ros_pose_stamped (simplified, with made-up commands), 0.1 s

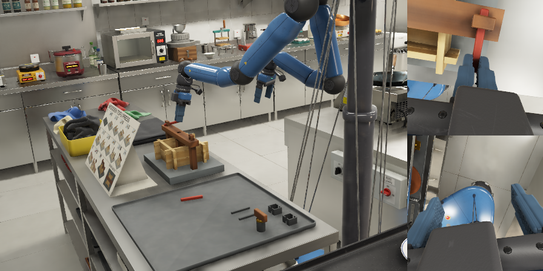R 322 -303 200, 25 -8 -97, -32 -95 0, 94. L 642 -5 175, 18 18 -97, 69 -72 0, 9. Base. Camera -110 1787 719, 32 -90 -31, -95 -31 -7
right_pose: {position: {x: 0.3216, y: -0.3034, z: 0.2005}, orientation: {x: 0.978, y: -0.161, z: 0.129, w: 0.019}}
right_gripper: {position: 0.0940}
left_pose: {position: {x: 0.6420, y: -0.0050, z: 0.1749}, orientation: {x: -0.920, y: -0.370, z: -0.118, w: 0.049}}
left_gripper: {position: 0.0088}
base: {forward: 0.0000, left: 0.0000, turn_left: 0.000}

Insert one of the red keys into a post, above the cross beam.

right_pose: {position: {x: 0.3244, y: -0.3017, z: 0.2002}, orientation: {x: 0.978, y: -0.161, z: 0.127, w: 0.021}}
left_pose: {position: {x: 0.6557, y: 0.0072, z: 0.1725}, orientation: {x: -0.920, y: -0.370, z: -0.120, w: 0.049}}
left_gripper: {position: 0.0004}
base: {forward: 0.0005, left: 0.0003, turn_left: 0.001}
